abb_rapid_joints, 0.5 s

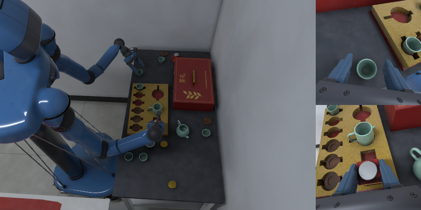R joints 16 10 111 47 -106 117, 519 -182 101, 28 64 -71, 91 -40 0, 47. L joints 28 19 92 45 -100 110, 579 308 69, 41 -57 -71, -81 -59 0, 68. Torso joints 617. Base. Camera 275 -839 1313, 20 53 -82, 93 -37 -1
T_ROB_R: MoveAbsJ [16.3,10.1,110.6,46.7,-106.5,117.3], vmax, fine, tool0;
T_ROB_R: g_MoveTo 47.5;
T_ROB_L: MoveAbsJ [28.4,18.8,92.1,45.2,-99.5,110.5], vmax, fine, tool0;
T_ROB_L: g_MoveTo 67.7;
Set_torso [616.5];
Set_base [0.0,0.0,0.0];

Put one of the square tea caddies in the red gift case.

T_ROB_R: MoveAbsJ [16.4,9.7,109.8,47.0,-105.9,116.2], vmax, fine, tool0;
T_ROB_R: g_MoveTo 37.7;
T_ROB_L: MoveAbsJ [28.3,18.5,91.6,44.9,-98.7,109.8], vmax, fine, tool0;
Set_base [0.1,0.1,0.0];
